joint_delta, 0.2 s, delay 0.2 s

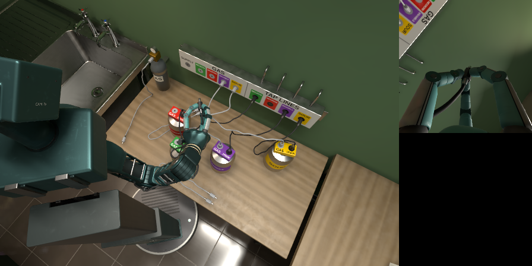R joints 109 12 137 64 -109 -50, 212 -355 545, 93 -33 15, -5 30 95, 12, tips 0 -12 150, 15 9 151, -11 7 150. Torso joints 822. Base. Camera -214 -284 1293, 40 -6 -91, -19 -98 -2

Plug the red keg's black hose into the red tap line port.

R515541466390500540515t500528481i464479468m535479468 B500500500
